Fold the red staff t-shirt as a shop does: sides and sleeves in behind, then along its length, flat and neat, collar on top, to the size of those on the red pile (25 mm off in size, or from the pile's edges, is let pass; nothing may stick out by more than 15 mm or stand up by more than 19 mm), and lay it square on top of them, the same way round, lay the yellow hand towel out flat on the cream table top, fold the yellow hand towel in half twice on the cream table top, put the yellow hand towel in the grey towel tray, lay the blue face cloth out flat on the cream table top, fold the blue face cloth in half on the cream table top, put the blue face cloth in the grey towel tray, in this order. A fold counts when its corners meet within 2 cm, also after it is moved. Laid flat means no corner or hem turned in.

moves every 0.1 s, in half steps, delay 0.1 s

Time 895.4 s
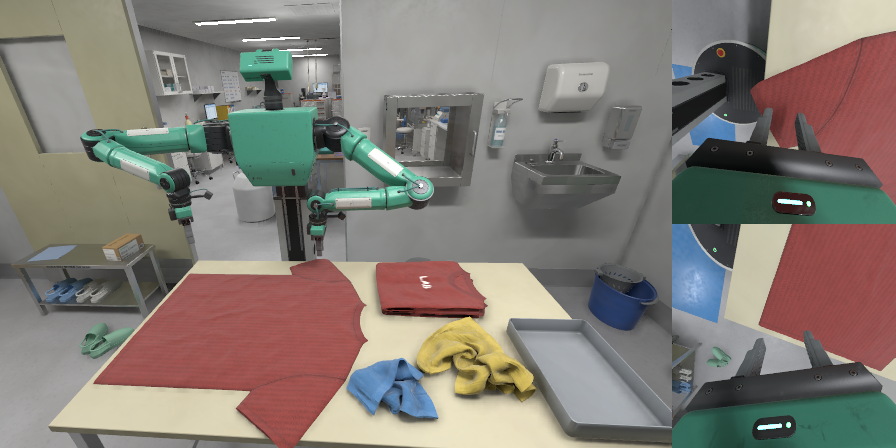C525 R363620490500600501542500409051e283541531 L479649512500600500492500400035e571589512

R475542518498532500494e489512523 L502502502
R477542518500532500500 L502502504
R479542515500534500494 L502502504
R483542515500534502500 L500504502
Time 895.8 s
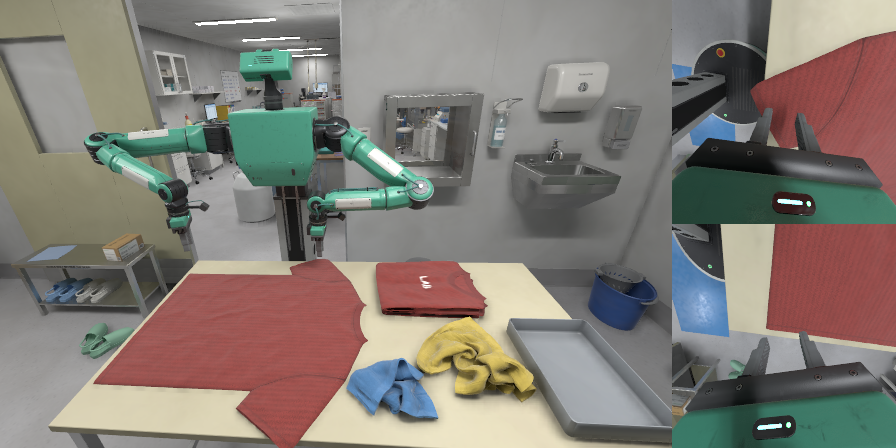C525 R357630493500600500518500402039e281544537 L479650512500600500492500400035e571589513

R485542513500532500496 L500504502
R485548511500526500500 L500504502
R487552513500520500500 L500506502
R489556513500512500500 L500506504
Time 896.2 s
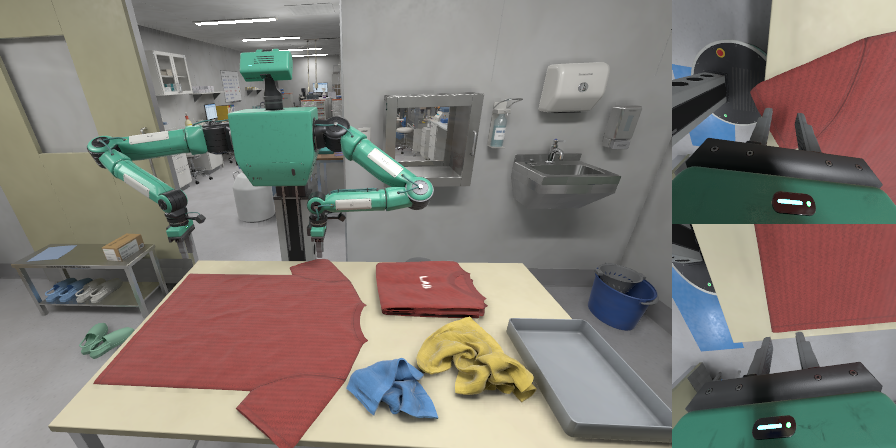C525 R353641496500600500496500400035e280549539 L479651512500600500492500400035e571590513

R489554511 L500506504
R495540508e505508488 L500506504
R498524506e505504488
R500510502 L502502502
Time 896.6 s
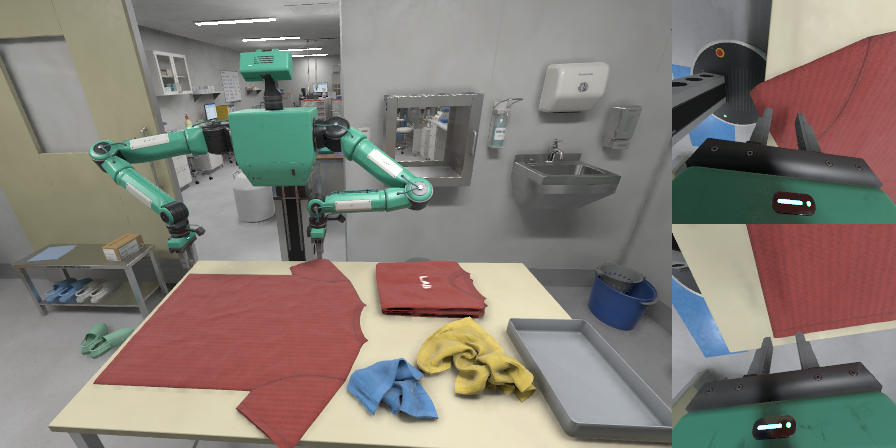C525 R351652497500600500493500400035e281551537 L479652513500600500492500400035e571591513

hold
hold
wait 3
R502496502
hold
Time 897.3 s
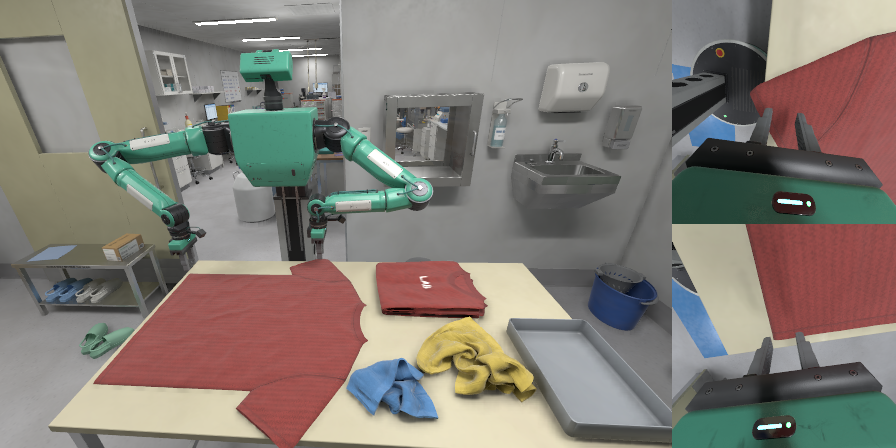C525 R351653497500600500493500400035e281552537 L479653513500600500492500400035e571591513

hold
hold
R498508502 L500508504
R496520500 L502520504
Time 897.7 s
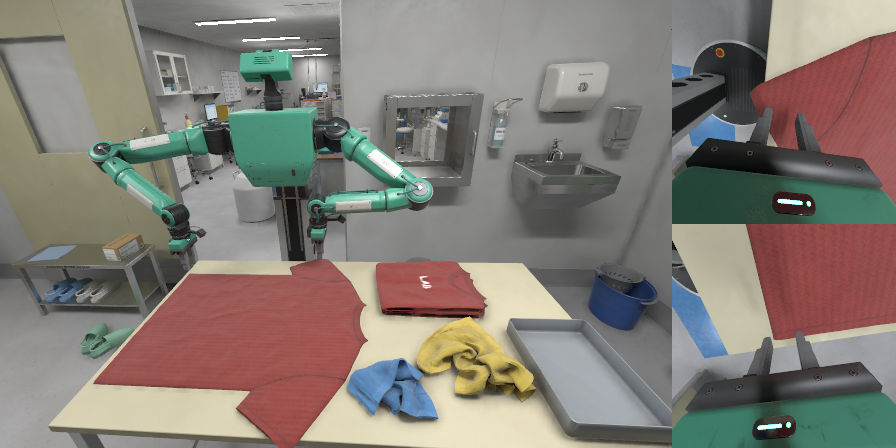C525 R351653497500600500493500400035e281552537 L479653513500600500492500400035e571591514

R496528498 L502528504
R496530496 L502528504
R496528498 L500526506
R496522500 L500524506
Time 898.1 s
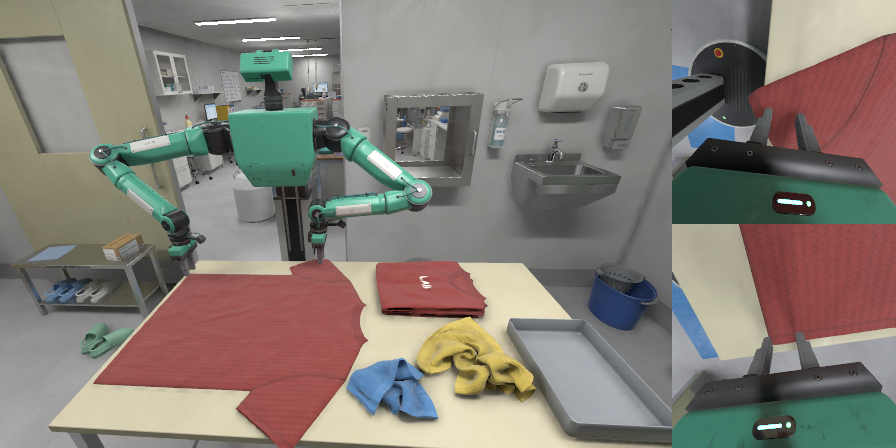C525 R350660497500600500493500400035e282555535 L479660513500600500492500400035e571593515

R498512500 L500512504
hold
L502500502
hold
